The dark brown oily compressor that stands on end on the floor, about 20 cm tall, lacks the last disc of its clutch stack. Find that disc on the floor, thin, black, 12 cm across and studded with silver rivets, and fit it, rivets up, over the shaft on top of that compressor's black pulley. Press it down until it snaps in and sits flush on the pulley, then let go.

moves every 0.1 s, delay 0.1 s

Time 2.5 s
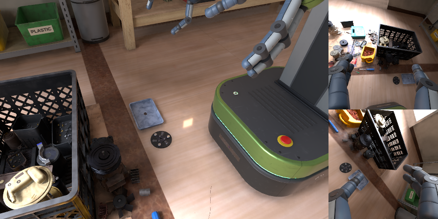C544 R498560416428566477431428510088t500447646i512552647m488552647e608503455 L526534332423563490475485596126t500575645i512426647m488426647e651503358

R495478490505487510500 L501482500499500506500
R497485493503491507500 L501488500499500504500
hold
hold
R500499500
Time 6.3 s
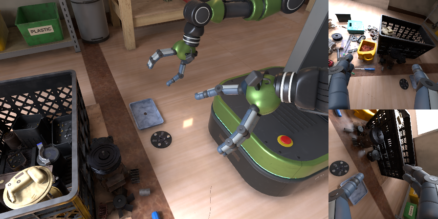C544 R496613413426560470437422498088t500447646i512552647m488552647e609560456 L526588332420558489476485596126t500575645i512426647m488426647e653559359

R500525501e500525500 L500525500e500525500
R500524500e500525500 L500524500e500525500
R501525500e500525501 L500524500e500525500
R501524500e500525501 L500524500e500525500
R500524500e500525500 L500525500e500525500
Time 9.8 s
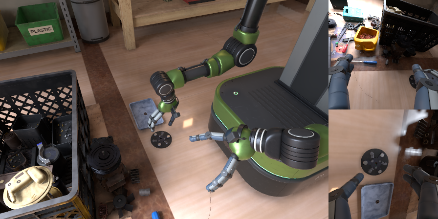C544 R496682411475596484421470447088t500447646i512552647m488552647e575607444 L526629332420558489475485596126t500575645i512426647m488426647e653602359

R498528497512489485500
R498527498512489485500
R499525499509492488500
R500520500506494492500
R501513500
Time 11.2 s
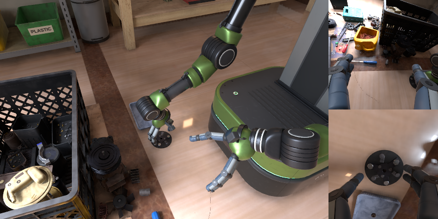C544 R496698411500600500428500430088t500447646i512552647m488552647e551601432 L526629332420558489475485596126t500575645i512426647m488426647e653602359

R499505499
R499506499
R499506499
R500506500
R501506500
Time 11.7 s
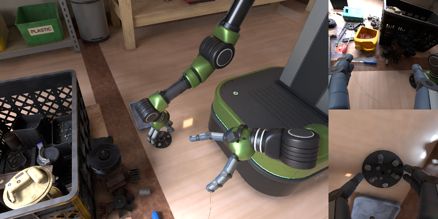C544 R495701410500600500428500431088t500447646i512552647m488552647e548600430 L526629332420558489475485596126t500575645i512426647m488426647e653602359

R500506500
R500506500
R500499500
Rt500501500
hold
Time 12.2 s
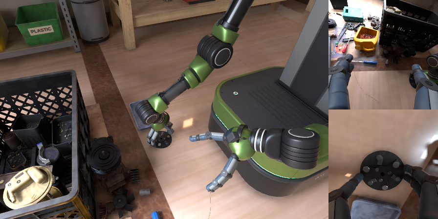C544 R495702410500600500428500431089t500446645i512552647m488552647e547599430 L526629332420558489475485596126t500575645i512426647m488426647e653602359

hold
Rt500501500
hold
Rt500502500i500499500m500499500
R500500500t500506500i500495500m500495500
R500501500
Rt500506500i500495500m500495500
Rt500506500i500495500m500495500
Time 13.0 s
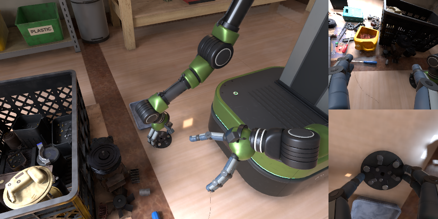C544 R495702410500600500428500431081t500451645i512550646m488549646e547599430 L526629332420558489475485596126t500575645i512426647m488426647e653602359

Rt500501500i500494500m500495500
Rm500494500
Ri500494500m500499500
Rt500510500i500492500m500493500
Rt500527497i500480499m500480499
Rt500542490i500468495m500468495
Rt500546488i500465494m500465494
hold
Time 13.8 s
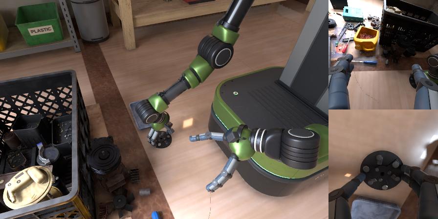C544 R495702410499600500428500431079t500451645i512547646m488548646e547599430 L526629332420558489475485596126t500575645i512426647m488426647e653602359

hold
R501494500
R500486500
R499480500499495502500
R499477500498489505500
R499475499498483507500
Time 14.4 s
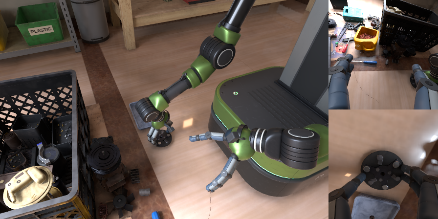C544 R495697410498600499431498428079t500452645i512548646m488548646e553602433 L526629332420558489475485596126t500575645i512426647m488426647e653602359

R497472498498481508500
R495472496499479508500
R494473495499479508500
R492474494500479508500
R490474493500479508500
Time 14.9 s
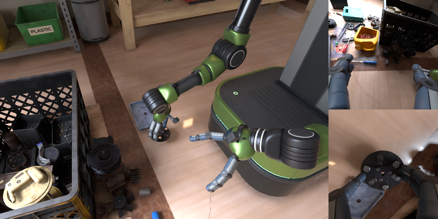C544 R493687409489599495453490412079t500452645i512548646m488548646e563605437 L526629332420558489475485596126t500575645i512426647m488426647e653602359

R488475492501478508500
R486476491501478508500
R484477490502478507500
R483478488503478506500
R483478488504479505500
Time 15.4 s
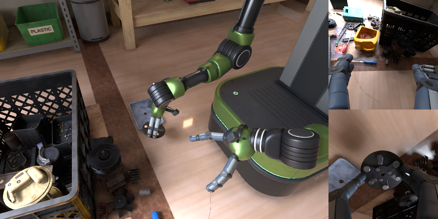C544 R487675404479597490491488401079t500452645i512548646m488548646e568606438 L526629332420558489475485596126t500575645i512426647m488426647e653602359

R483479488504479505500
R482478488505478504500
R482479488505478503500
R482478488506478502500
R482479488506478501500
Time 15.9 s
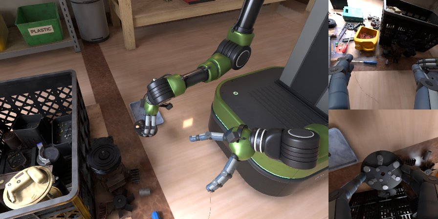C544 R479666399477597489525495403079t500452645i512548646m488548646e566605436 L526629332420558489475485596126t500575645i512426647m488426647e653602359

R482478487506478499500
R482478487506478498500
R482479488506479498500
R482479488506479497500
R482480488506479496500
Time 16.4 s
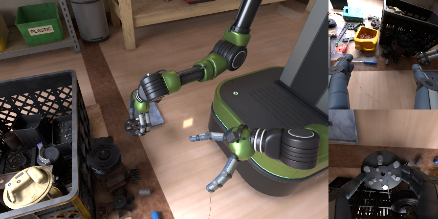C544 R472658393482598491554502416079t500452645i512548646m488548647e562604433 L526629332420558489475485596126t500575645i512426647m488426647e653602359

R482480487506479495500
R482481486506479495500
R482483485505479494500
R484485485504481494500
R486487486503483494500
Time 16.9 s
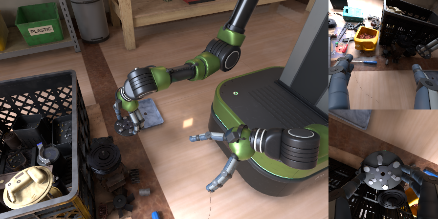C544 R463650386493600497581504441079t500452645i512548646m488548647e551600426 L526629332420558489475485596126t500575645i512426647m488426647e653602359

R489490489502487496500
R492493492502491497500
R496496496501495498500
hold
hold
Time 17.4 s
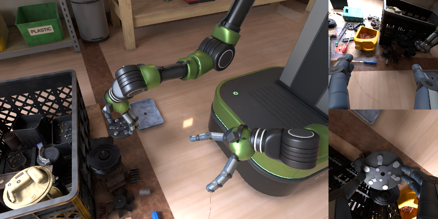C544 R459647382499600500589501455079t500452645i512548646m488548647e546597423 L526629332420558489475485596126t500575645i512426647m488426647e653602359

hold
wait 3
R497499494
R493499486
R487499476
R483499470500499500500
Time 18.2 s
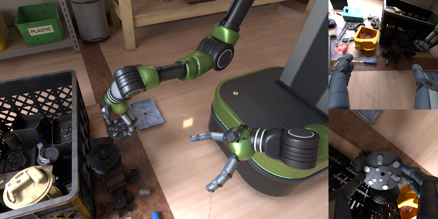C544 R458647379500600500589500455079t500452645i512548646m488548647e543595420 L526629332420558489475485596126t500575645i512426647m488426647e653602359

R480499464
R479499462
R479499463
R482500468
R487501476
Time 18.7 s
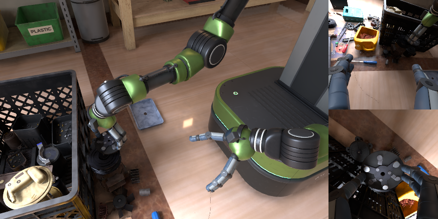C544 R450648365500600500590500456079t500452645i512548646m488548647e533585409 L526629332420558489475485596126t500575645i512426647m488426647e653602359

R491501484
R496501491
hold
hold
hold
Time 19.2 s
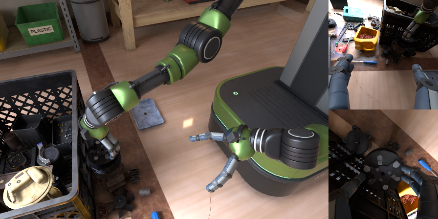C544 R446649358500600500590500456079t500452645i512548646m488548647e527576403 L526629332420558489475485596126t500575645i512426647m488426647e653602359

hold
hold
hold
R500497500
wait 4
R500498501
R500499501
R500501501
R500503501
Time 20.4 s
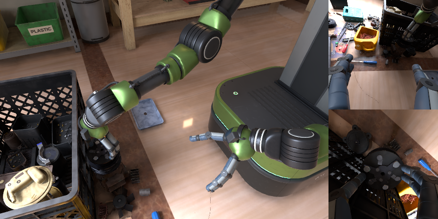C544 R446649358500600500590500456079t500452645i512548646m488548647e527576403 L526629332420558489475485596126t500575645i512426647m488426647e653602359

R500504501
R500504500
R500504500
R500504500
R501505500
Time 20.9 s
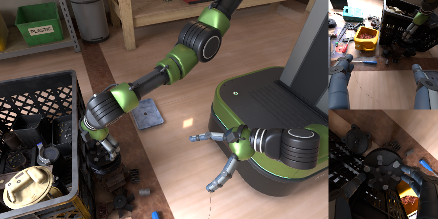C544 R446652358500600500590500456079t500452645i512548646m488548647e527575402 L526629332420558489475485596126t500575645i512426647m488426647e653602359

R501504500
hold
R500499500
hold
hold
R500500500
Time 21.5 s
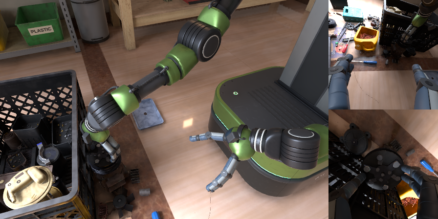C544 R446654358500600500590500456079t500452645i512548646m488548647e526574402 L526629332420558489475485596126t500575645i512426647m488426647e653602359

R500502500
R500503500
R500505501
R501507501
R501509501
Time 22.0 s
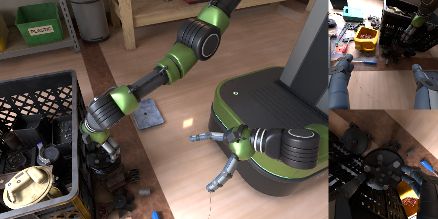C544 R445654358500600500590500456079t500452645i512549646m488549646e525573402 L526629332419558489476485596126t500575645i512426647m488426647e653602359

R501511501
R502513501
R502515501
R500499500
R501499500
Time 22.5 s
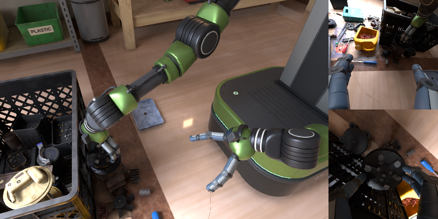C544 R445654358501600500590499456079t500454644i512550646m488550646e524572401 L526629332419558489476485596126t500575645i512426647m488426647e653602359

hold
hold
hold
hold
R502497500
R502495500
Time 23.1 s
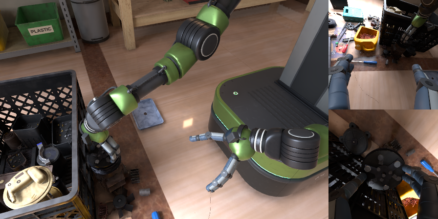C544 R445654358501600500590499456079t500453645i512550646m488550646e525573402 L526629332420558489475485596126t500575645i512426647m488426647e653602359

hold
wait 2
R501497500t500543489
Rt500532495i500473498m500474498
R501498500t500508501i500493501m500493501
R501499500t500490501i500507500m500507500
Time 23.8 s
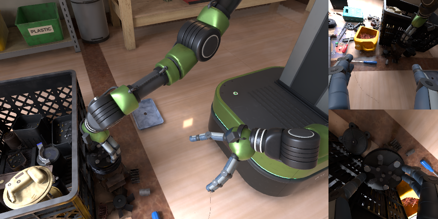C544 R446654358500600500590499456079t500453645i512549646m488549646e526574402 L526629332420558489475485596126t500575645i512426647m488426647e653602359

R501498500t500488501i500510500m500510500
Rt500486499i500512499m500512499
R500497500t500490499i500506499m500506499
R500495500t500498500m500501500
R501489501499500502500t500501500i500499500
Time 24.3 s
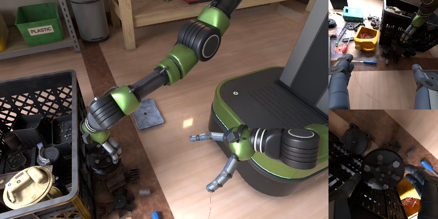C544 R446654358500600500590500456102t500440645i512559646m488559646e526574402 L526629332420558489475485596126t500575645i512426647m488426647e653602359

R502483503498500504500
R505480508495500509500
R507479512493500514500
R511481518491500518500
R512482520490500520500
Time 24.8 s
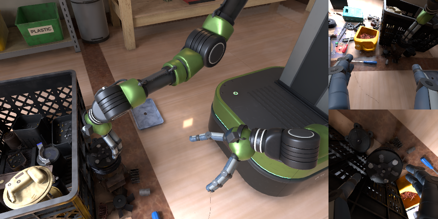C544 R447647360490599495589506456100t500441645i512558646m488558647e535585409 L526629332420558489476485596126t500575645i512426647m488426647e653602359

R513483521490500520500
R512484521490500520500
R512484521490500520500
R512484521490500520500
R512484521490500520500
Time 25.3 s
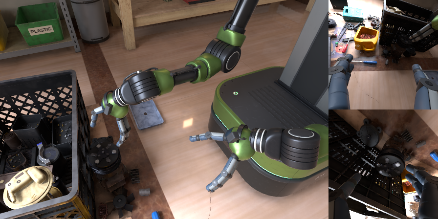C544 R451639368461590479584526453100t500441645i512558646m488558647e555601425 L526629332420558489476485596126t500575645i512426647m488426647e653602359

R512484520490501520500
R512485520490501520500
R511485519490500520500
R510488517492500517500
R507490512494500513500
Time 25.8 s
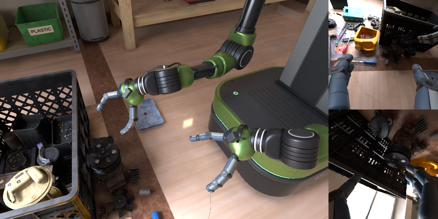C544 R455631377437570467574542447100t500441645i512558646m488558647e572607439 L526629332420558489476485596126t500575645i512426647m488426647e653602359

R504494507
hold
hold
hold
hold
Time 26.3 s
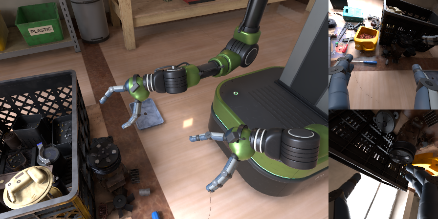C544 R457629380429560463569547444100t500441645i512558646m488558647e577607443 L526629332420558489475485596126t500575645i512426647m488426647e653602359

hold
hold
hold
hold
hold
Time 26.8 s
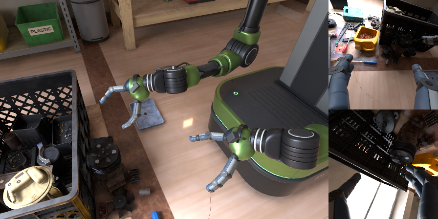C544 R457629380429560463569547444100t500441645i512558646m488558647e577607443 L526629332420558489475485596126t500575645i512426647m488426647e653602359

hold
hold
hold
hold
hold
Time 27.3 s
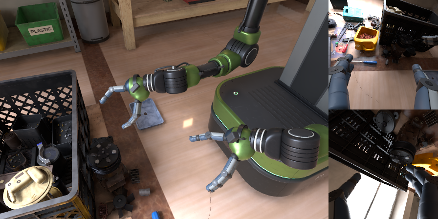C544 R457629380429560463569547444100t500441645i512558646m488558647e577607443 L526629332420558489475485596126t500575645i512426647m488426647e653602359

done
